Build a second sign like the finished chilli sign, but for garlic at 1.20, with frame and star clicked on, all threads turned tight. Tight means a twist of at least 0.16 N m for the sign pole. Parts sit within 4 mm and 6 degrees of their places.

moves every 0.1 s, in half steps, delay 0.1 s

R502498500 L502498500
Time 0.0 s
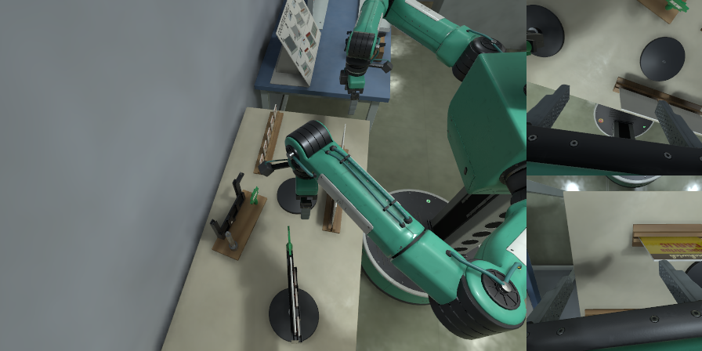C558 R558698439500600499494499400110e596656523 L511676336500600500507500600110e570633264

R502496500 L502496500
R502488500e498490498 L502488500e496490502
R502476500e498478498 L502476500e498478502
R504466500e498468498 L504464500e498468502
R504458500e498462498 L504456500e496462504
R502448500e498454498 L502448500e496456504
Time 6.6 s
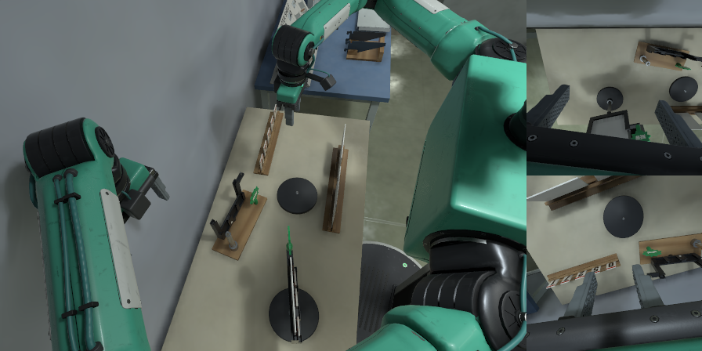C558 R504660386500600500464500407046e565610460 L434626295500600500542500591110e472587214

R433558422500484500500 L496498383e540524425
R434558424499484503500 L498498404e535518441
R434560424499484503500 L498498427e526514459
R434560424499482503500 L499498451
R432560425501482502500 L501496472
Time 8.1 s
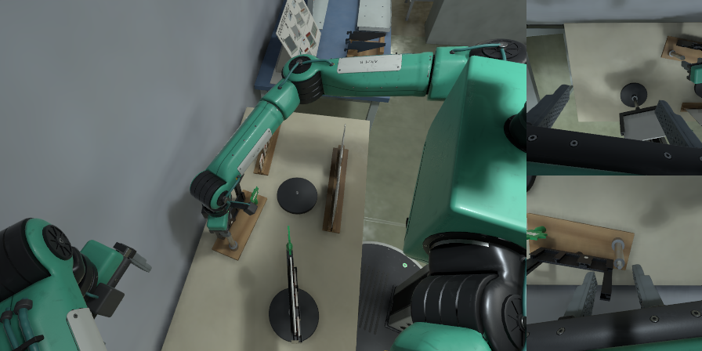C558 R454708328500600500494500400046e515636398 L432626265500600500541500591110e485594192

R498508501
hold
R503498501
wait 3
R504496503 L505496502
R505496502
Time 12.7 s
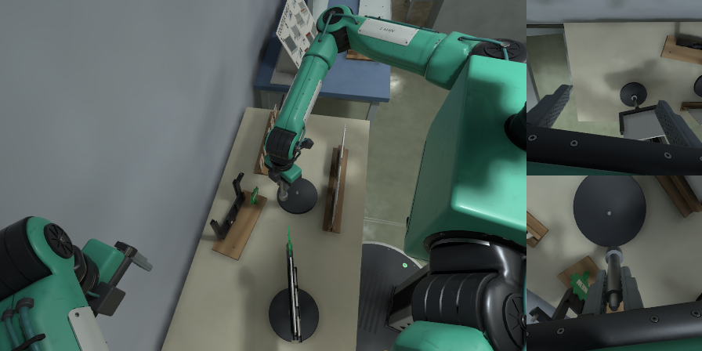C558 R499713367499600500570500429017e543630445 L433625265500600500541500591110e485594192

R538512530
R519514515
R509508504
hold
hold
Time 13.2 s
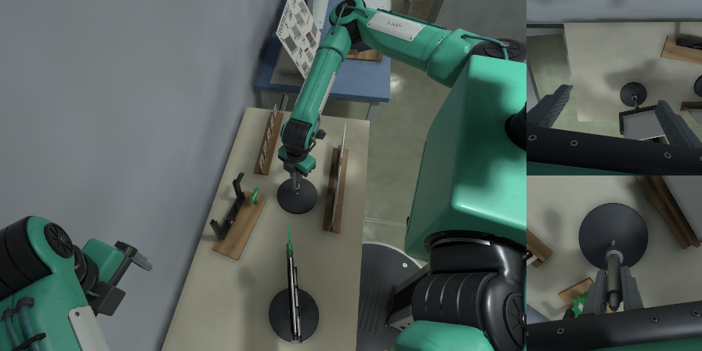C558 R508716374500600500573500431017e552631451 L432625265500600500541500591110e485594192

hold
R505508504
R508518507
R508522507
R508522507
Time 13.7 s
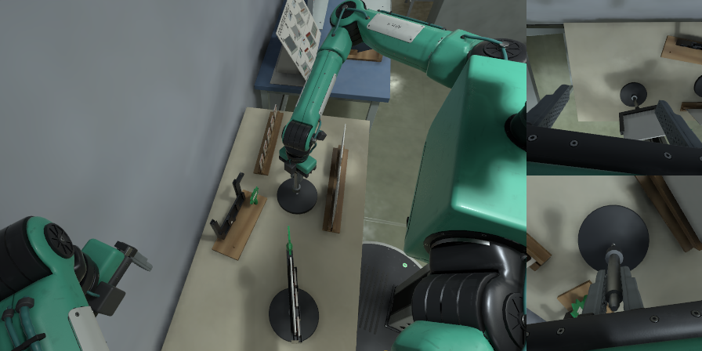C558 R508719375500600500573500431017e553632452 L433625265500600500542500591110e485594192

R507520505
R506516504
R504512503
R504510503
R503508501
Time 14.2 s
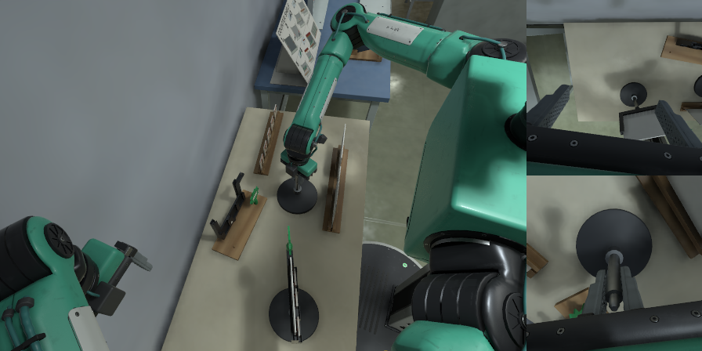C558 R509724376500600500572500431017e553635452 L433625265500600500541500591110e485594192

R503508501
R503508501
R503506501
R503504501
hold
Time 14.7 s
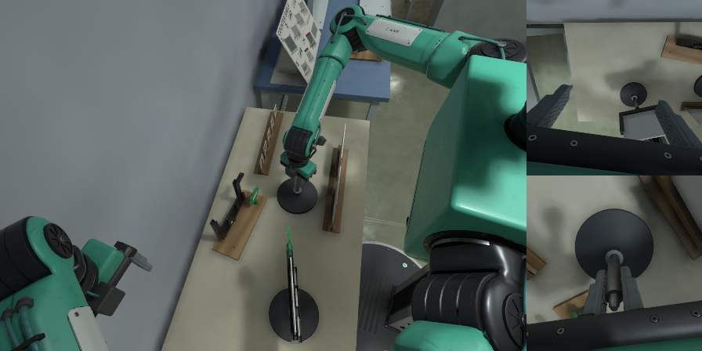C558 R509726376500600500573500431017e553636451 L432625265500600500542500591110e485594192

hold
hold
R504502500500550500500
R503502501498598501500
R503502501498616501500
R503502501500618500500
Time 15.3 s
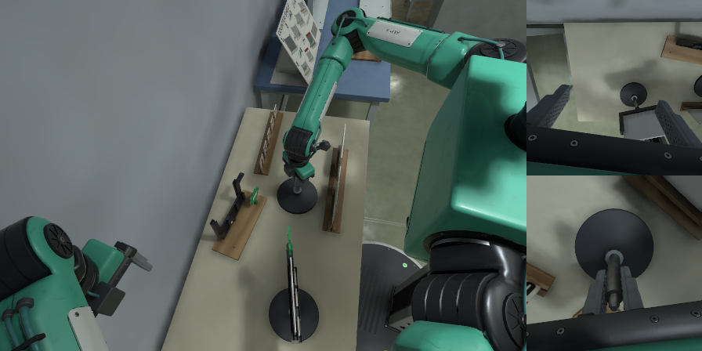C558 R509726376500600500544500410017e555639452 L432626265500600500542500591110e485594192

R503502501498618501500
R503502501498618501500
R503502501500618500500
R503502501498618501500
R504502503498618501500
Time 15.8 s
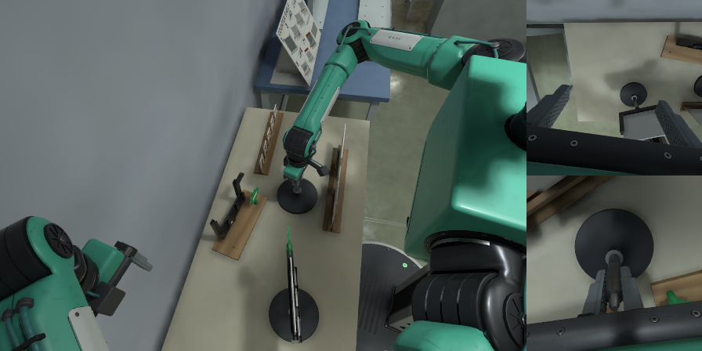C558 R509726376500600500439500421017e560649451 L433625265500600500541500591110e485594192

R504502503500618500500
R504502503500618500500
R504502503498618501500
R504502503500620500500
R504502503500620500500
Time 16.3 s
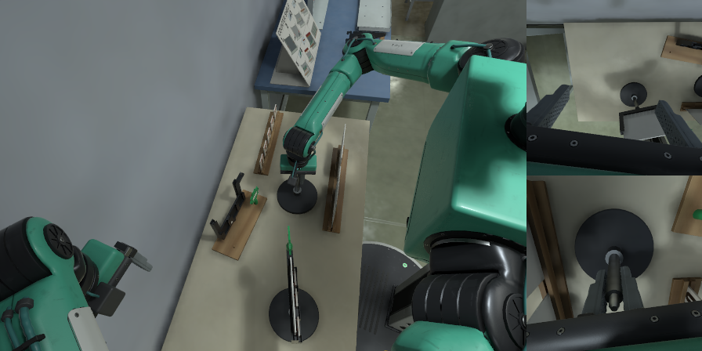C558 R509726376500600499402500519017e566659450 L432625265500600500541500591110e485594192

R504502503499618503500
R504502503500618500500
R504502503500618500500
R504502503501618502500
R504502503500618500500e520536483
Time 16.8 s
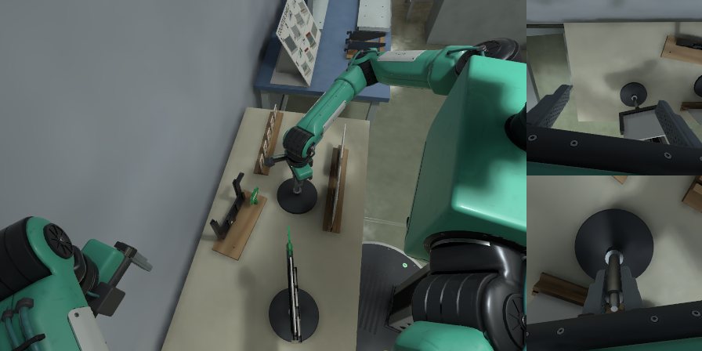C558 R509726376500600499474501597017e571669446 L433625265500600500541500591110e485594192

R504502503498618501500
R504502503501618502500
R504502503501618502500
R504502503499618503500
R504502503498620501500
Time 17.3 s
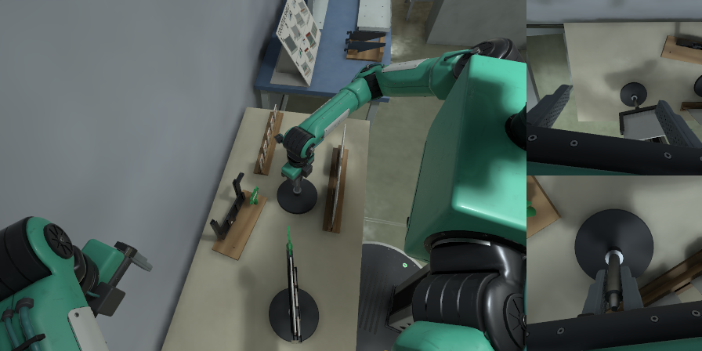C558 R509726376500600499575500566017e577680440 L432625265500600500542500591110e485594192

R504502503500620500500
R504502503500610500500
R504502503498568501500
R504502503501524502500
hold
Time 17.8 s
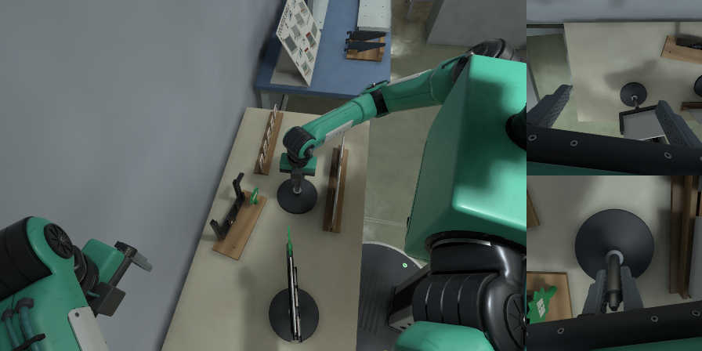C558 R509726376500600499597500477017e582691431 L433625265500600500542500591110e485594192

hold
R504504503500502500510
hold
R503500501499500503500
hold
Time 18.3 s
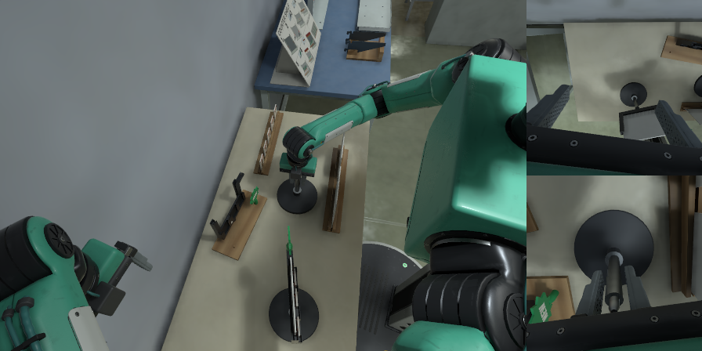C558 R509727376500600499597499474027e583691431 L433625266500600500542500591110e485594192

R503498501500492500500
R502498499500450500500e473458539
R501498502501406502500
R502498504500386500500
R503498501500382500500
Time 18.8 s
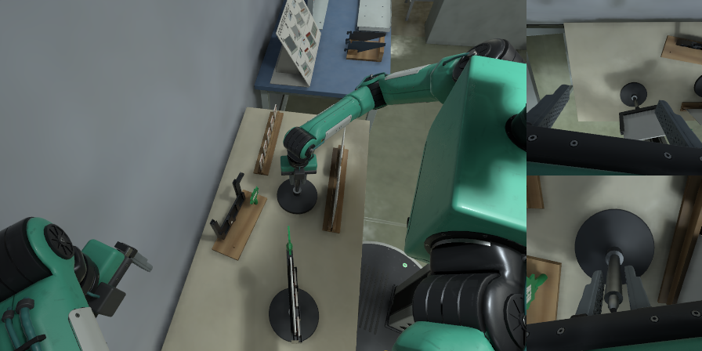C558 R509727376499600500599501511027e579684438 L432625265500600500541500591110e485595192

R503496501500382500500e473450530
R503498501500382500500
R503498501500382500500
R503498501500382500500
R503498501500382500500
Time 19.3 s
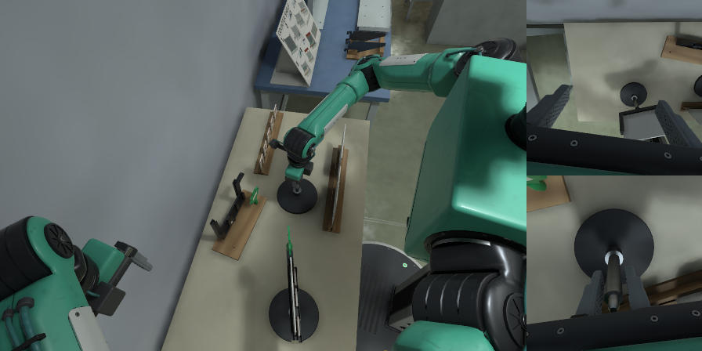C558 R509727376500600500533501594027e573672445 L433625265500600500542500591110e485594192

R503498501500382500500e486472512
R503498501500382500500
R503498501500382500500
R503498501500382500500
R502498499500382500500
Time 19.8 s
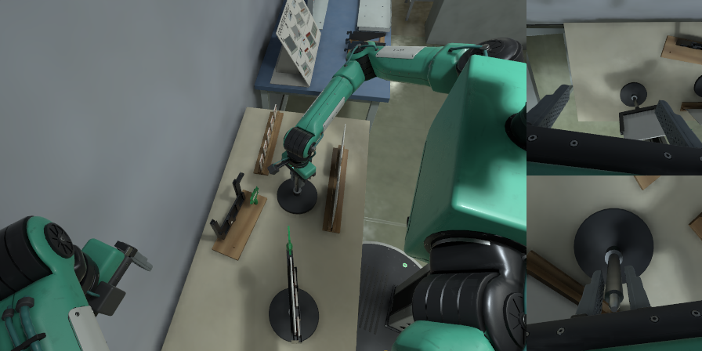C558 R509727376500600500429500570027e568663449 L433625265500600500542500591110e485594192

R503496501500382500500
R503496501500382500500
R503498501500384500500
R502498499500382500500
R503498501500382500500
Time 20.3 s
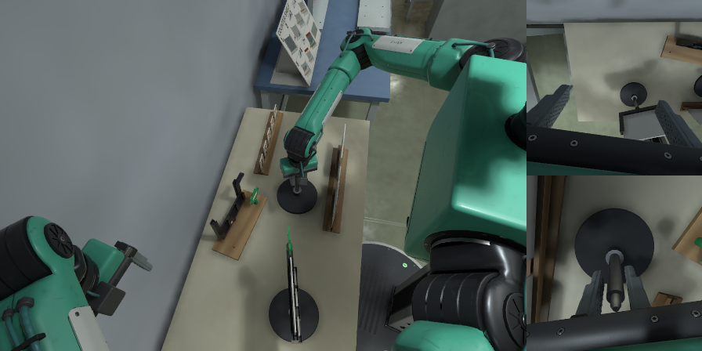C558 R509727376499600500410499456027e562651451 L433625265500600500541500591110e485594192

R503498501500382500500
R503498501500382500500
R503498501500390500473
R503498501500432500500
hold
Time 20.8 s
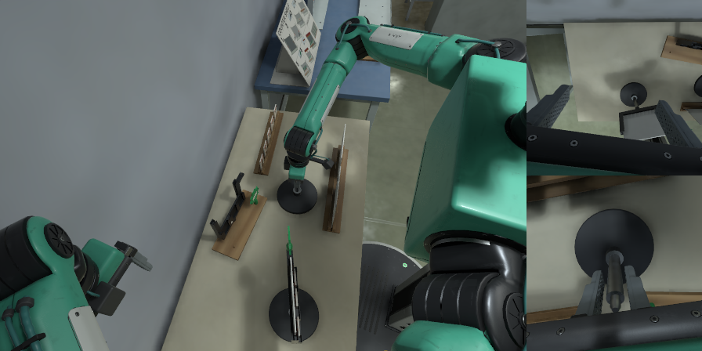C558 R509727376499600499488499401027e558644452 L433625265500600500541500591110e485594192

hold
R503498501500508500500
R503498501500550500500e502508499
R503498501500594500500
R503498501500614500500
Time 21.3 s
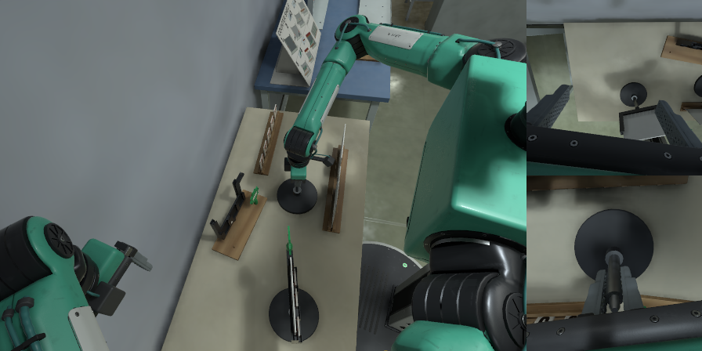C558 R509727376499600500472499404017e559646452 L432626265500600500541500591110e485595192

R503498501499618498500
R502498504498618501500
R504498503498618501500
R504498503498620501500
R503498501498618501500
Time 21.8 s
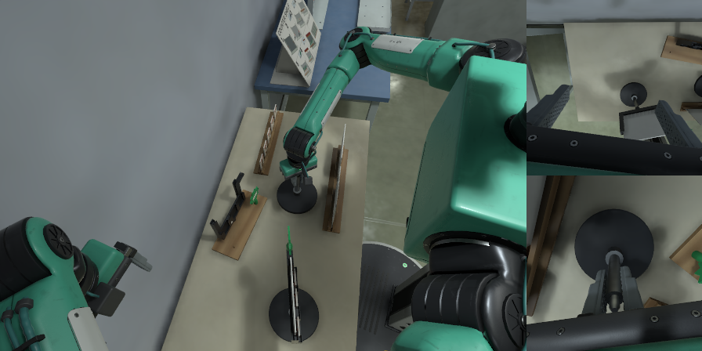C558 R509727376500600500401500483017e564656451 L432625265500600500541500591110e485595192

R505498502498618501500
R505498502498618501500
R505498502498618501500e518530491
R504500500498618501500
R504500500498618501500
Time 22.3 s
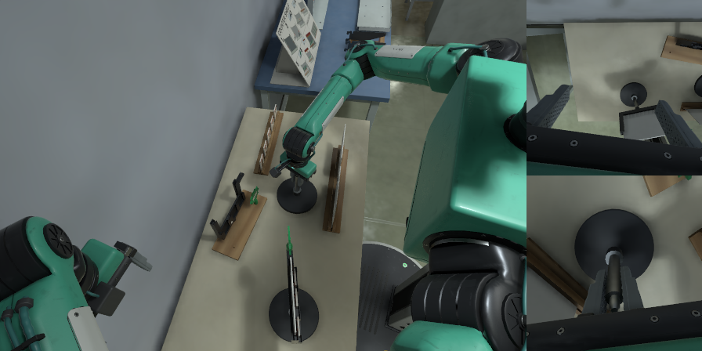C558 R509727376500600500434500575017e568663449 L432625265500600500541500591110e485594192

R506498499499618503500
R506498499499618503500
R506500499498618501500
R505500497498618501500
R505498497501618502500
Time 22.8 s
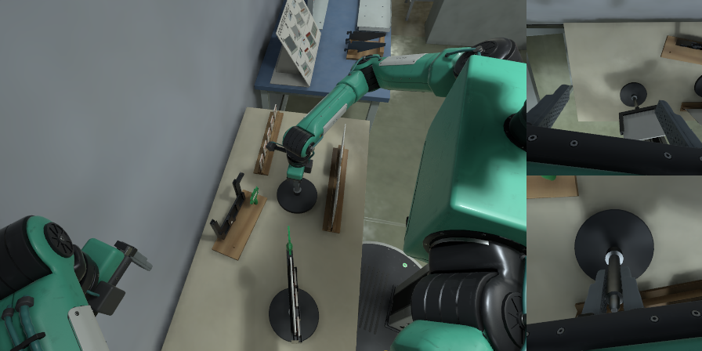C558 R509727376500600499549501587017e575676443 L432625266500600500542500591110e485594192

R505498497501618502500
R505498497499618503500
R503498496498618501500
R503498496500610500500
R503498496501568502500
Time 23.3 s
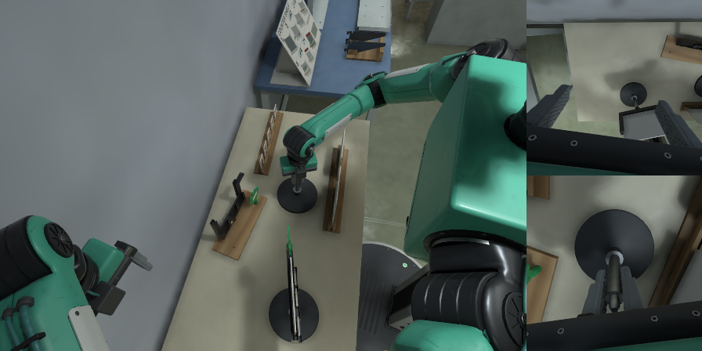C558 R509727377500600499600500504017e580686436 L433625266500600500542500591110e485594192

R502498495
hold
hold
R502498495501500502510
hold
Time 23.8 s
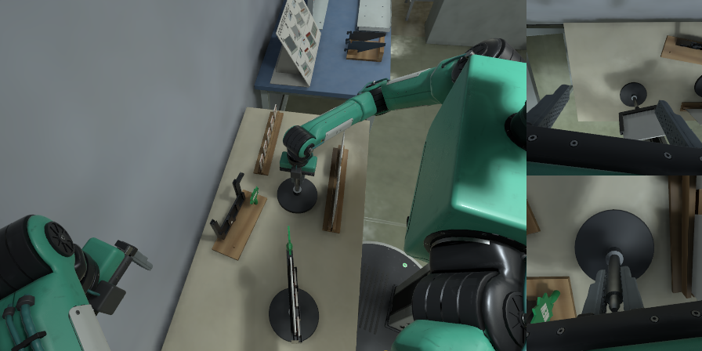C558 R509727377500600499597500474017e582690433 L433625266500600500542500591110e485594192

hold
R502498499500498500500
R503500501500472500500
R504500503500424500500
R501498502500392500500
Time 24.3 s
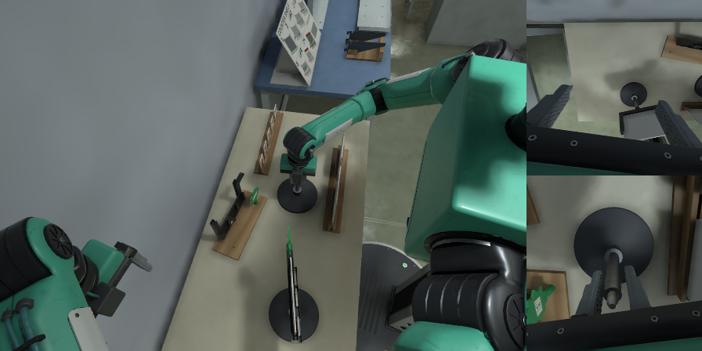C558 R510727376500600500600500490027e581689433 L433625265500600500541500591110e485594192

R501498502500384500500
R503498501500382500500
R504498500500382500500
R503498501500382500500
R503498501500382500500
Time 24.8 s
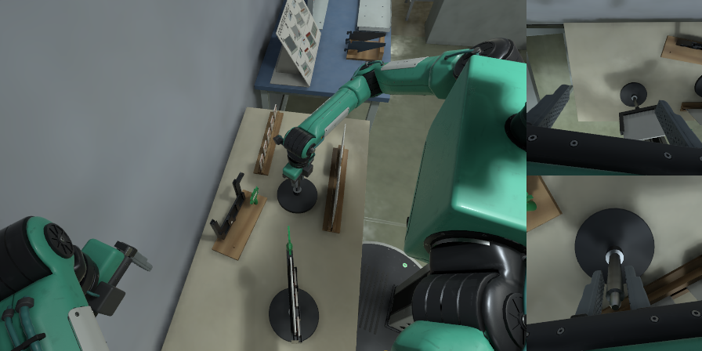C558 R510727376500600500553500585027e575677442 L432625265500600500542500591110e485594192

R503498501500382500500
R503498501500384500500
R503498501499382498500
R503498501500382500500
R503498501500382500500e478458514
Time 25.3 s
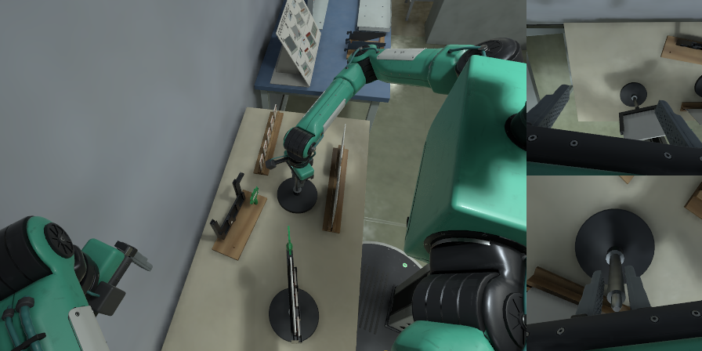C558 R509727376500600500446500584027e570666448 L433625265500600500541500591110e485594192

R503498501500382500500
R503498501500382500500
R503498501500384500500
R503498501499384498500
R503498501500382500500
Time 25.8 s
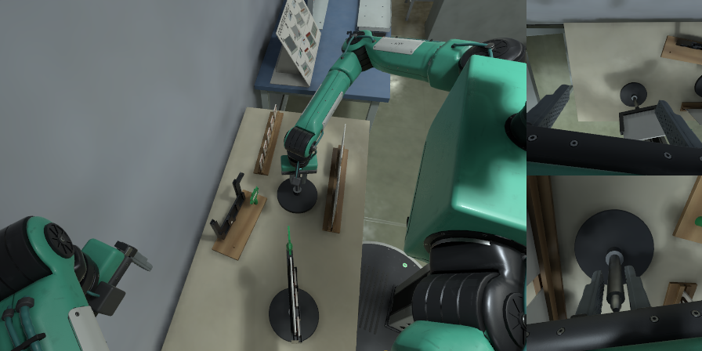C558 R510727376499600500401499488027e564656451 L433625265500600500542500591110e485594192

R503498501500382500500
R503498501500382500500
R501498502500382500500
R503498501500382500500e478462500
R503498501500408500473
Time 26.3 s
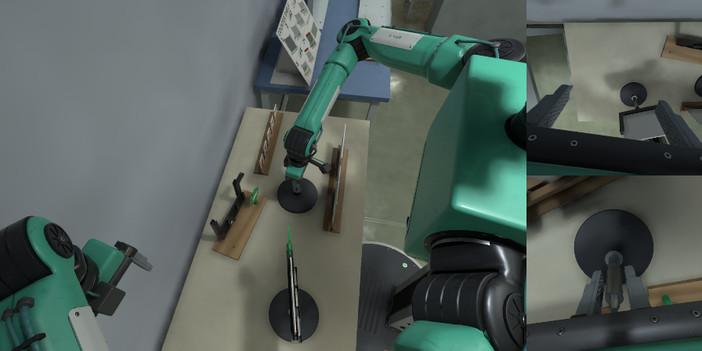C558 R510727376500600499468499405027e560646452 L433625265500600500541500591110e485594192

R503498501500456500500
hold
hold
R502498499500528500500
R502498499500576500500
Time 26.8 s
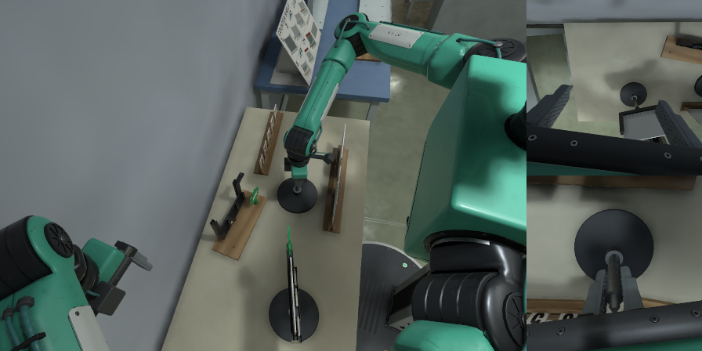C558 R509727376500600499495499400018e557642452 L433625266500600500542500591110e485594192

R502500499500608500500
R502500499498618501500
R503500501498618501500
R503500501498618501500
R503498501498618501500
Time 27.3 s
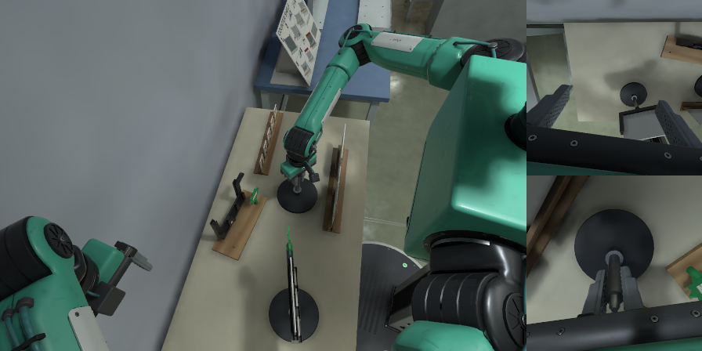C558 R509727376500600500412500452017e562651452 L432625265500600500541500591110e485594192

R503498501498618501500e515530494
R503498501498618501500
R504498500498618501500
R504498500498618501500
R504498500498618501500
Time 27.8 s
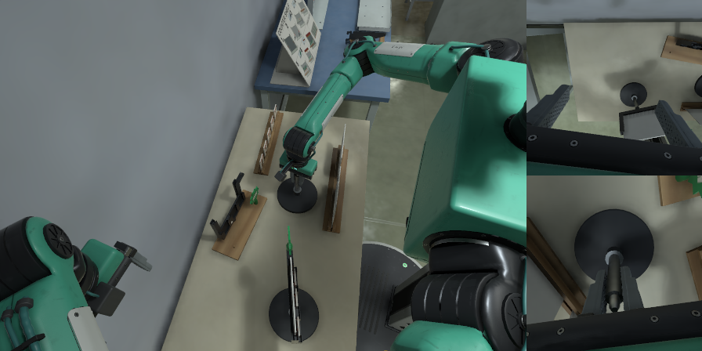C558 R509727376500600500419500558017e566660450 L432626265500600500541500591110e485595192

R504498500499618503500
R504498500499618503500
R504500500499618503500
R504500500499618503500
R504498500499618503500
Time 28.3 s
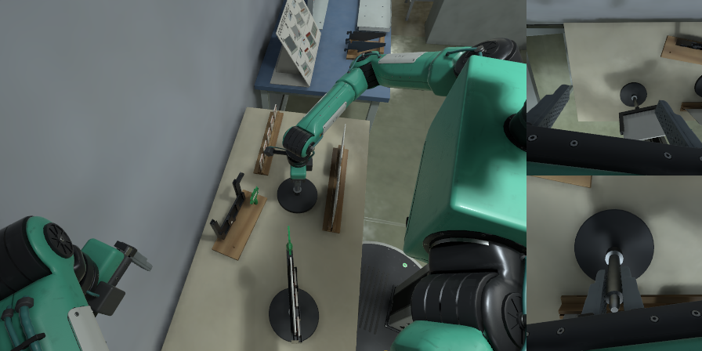C558 R509727376500600500517500598017e572671446 L432625266500600500542500591110e485595192

R504498500499618503500
R504498498499618503500e519536477
R504498498501618502500
R504498498498618501500
R504498498499618503500
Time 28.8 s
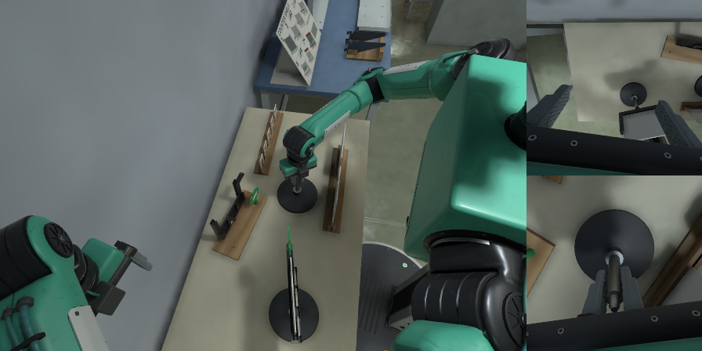C558 R509727377500600499599500516017e580684438 L433625266500600500542500591110e485594192

R504498498501592502500
R504498498498544501500
hold
hold
R503498496500498500510
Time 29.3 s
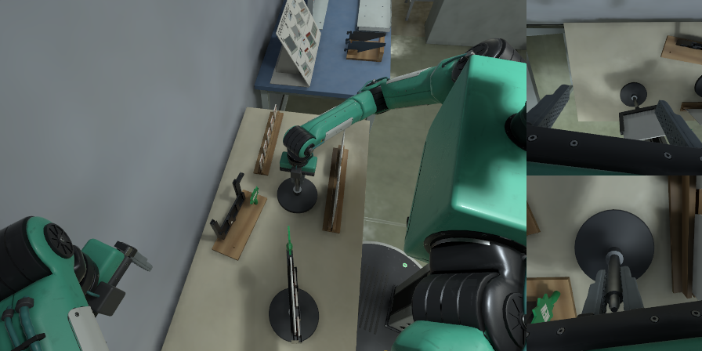C558 R510727377500600500596500473017e582689434 L432625265500600500541500591110e485594192

hold
R502498499
hold
R501500502499492503500
R501500502499450503500
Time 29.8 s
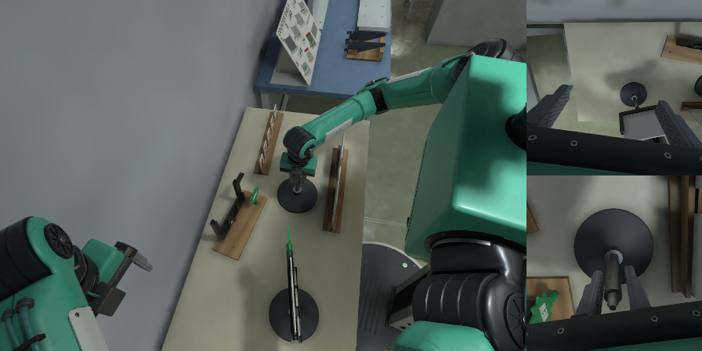C558 R510727376500600500597500475027e582689434 L433625265500600500542500591110e485594192

R503498501500404500500
R503498501502386499500
R503498501500384500500
R503498501500382500500
R504498503500382500500
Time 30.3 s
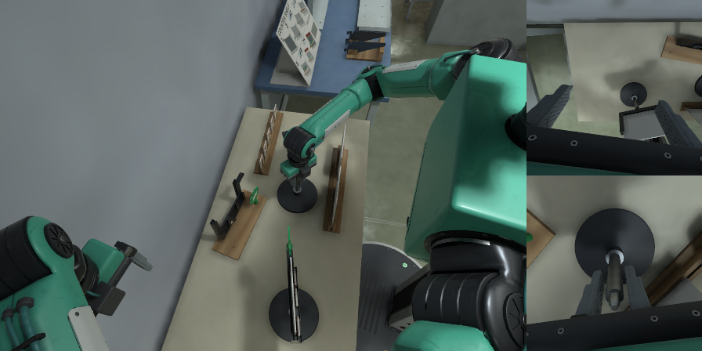C558 R509727376499600500578501562027e577680441 L432626265500600500542500591110e485594192

R504498500500382500500
R503498501500382500500
R501498502500382500500
R503498501500382500500
R503498501500382500500
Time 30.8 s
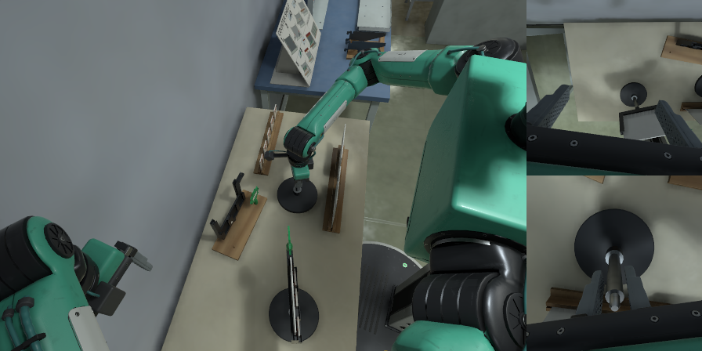C558 R510727376499600500467500594027e571667448 L432625265500600500542500591110e485594192

R503498501500382500500
R503498501500382500500
R503498501500382500500
R503498501500382500500e478460509
R503498501500382500500
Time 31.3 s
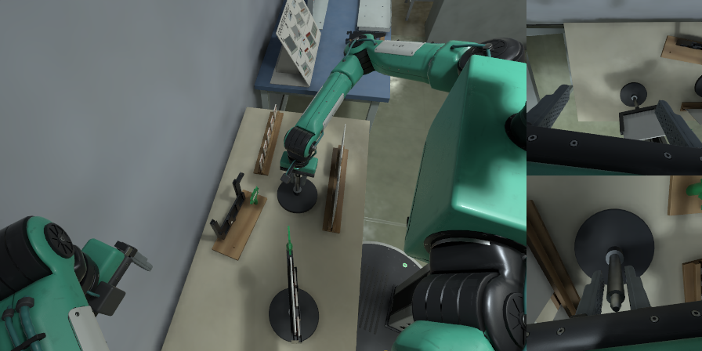C558 R510727376499600500402499522027e566659450 L433625265500600500542500591110e485594192

R503498501500382500500
R503498501500382500500
R503498501500382500500
R503498501500382500500
R502498499500384500500
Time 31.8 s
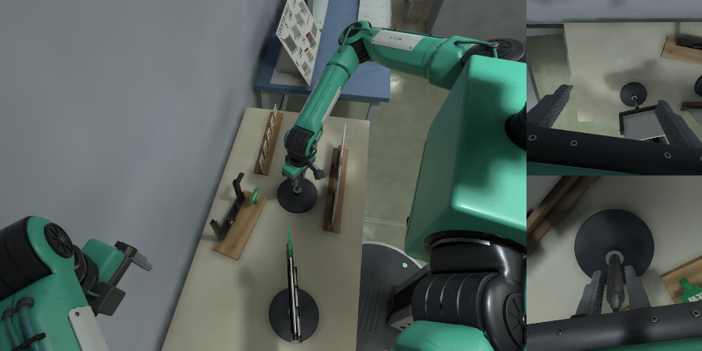C558 R510727377499600499439499421027e561649452 L433625265500600500541500591110e485594192

R502498499500390500473
R503498501500432500500
R504498503500478500500
R503498501500496500500
R503498501500508500500e494496496
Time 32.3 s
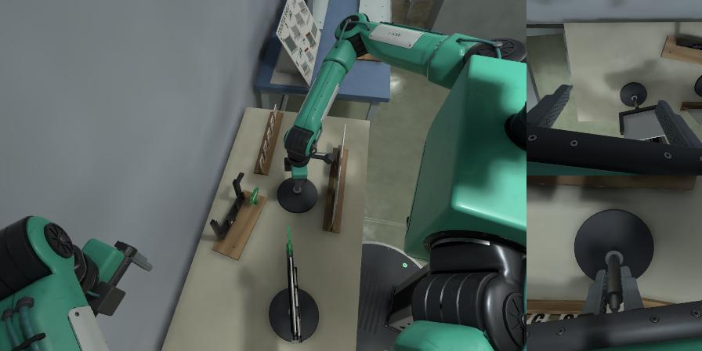C558 R510727377499600499498499400017e558643452 L432625265500600500542500591110e485594192

R503498501500550500500
R503500501500594500500
R503500501500614500500
R503500501498618501500
R503500501498620501500
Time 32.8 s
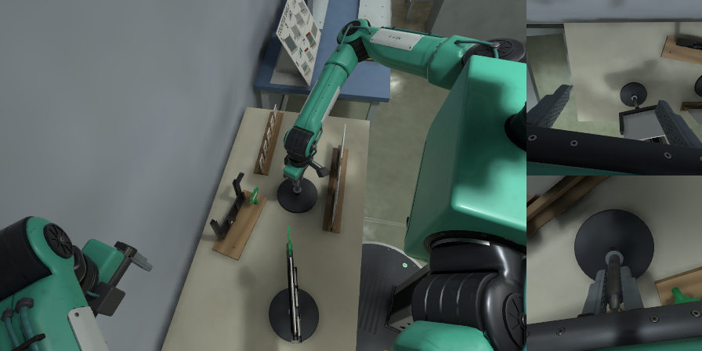C558 R510727376500600500434499425017e560647452 L432625265500600500541500591110e485594192

R504500503498620501500
R504500503498618501500
R504500503498618501500
R504500503498618501500e518530495
R504498503498618501500
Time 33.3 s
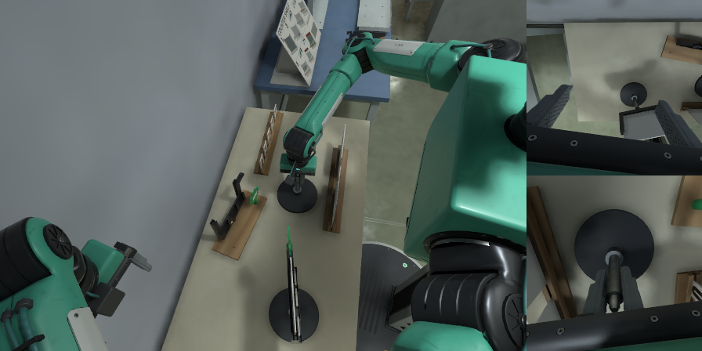C558 R509727376500600500404500528017e565657450 L432626265500600500541500591110e485594191

R505500502498618501500
R505498502498618501500
R505500502499618503500
R505500502499618503500
R505500502499618503500
